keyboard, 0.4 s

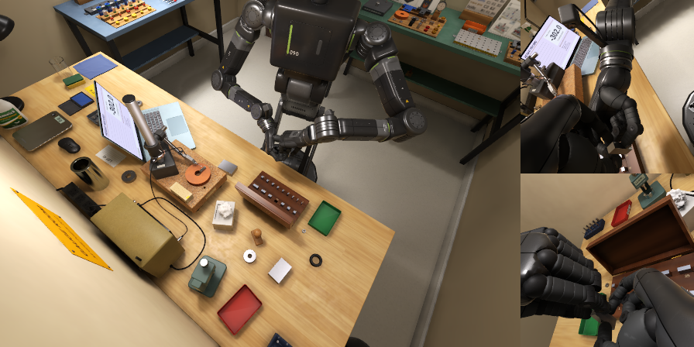R 153 773 582, 86 21 -46, -51 30 -81, 3, tips 18 33 106, 19 59 108, 7 45 66, -10 42 59, -22 41 53. L 144 743 580, 0 100 0, 88 -1 -47, 7, tips 15 -31 124, 16 -62 126, 7 -44 74, -10 -40 66, -21 -40 59. Base. Camera 1712, 4 84 54, 100 -4 0

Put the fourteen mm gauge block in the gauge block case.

R> x3 L> d1 f2 w1 x7 thumb 0 -5 0 index 1 7 0
